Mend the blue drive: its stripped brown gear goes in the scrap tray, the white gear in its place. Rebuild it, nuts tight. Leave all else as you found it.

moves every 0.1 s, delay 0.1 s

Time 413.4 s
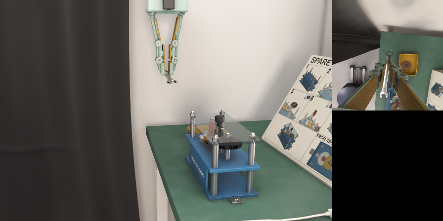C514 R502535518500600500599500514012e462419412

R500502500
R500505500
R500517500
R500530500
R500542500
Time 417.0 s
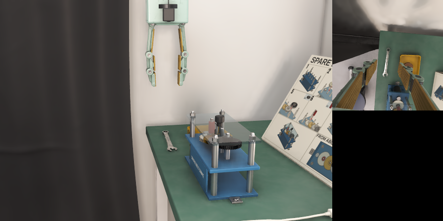C514 R502540518500600501599500513070e462420412

hold
hold
hold
R500500500
hold
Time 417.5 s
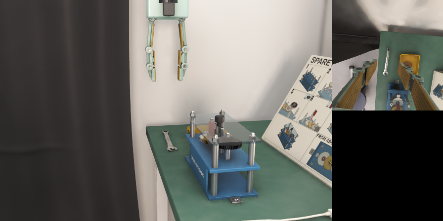C514 R502539518500600500599500513070e462420412

hold
R500500500
hold
hold
hold
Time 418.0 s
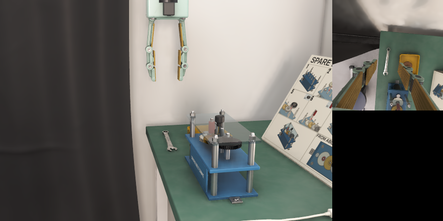C514 R502539518500600500599500513070e462420412

hold
hold
hold
hold
hold
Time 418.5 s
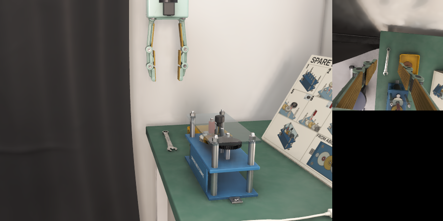C514 R502539518500600500599500513070e462420412

done
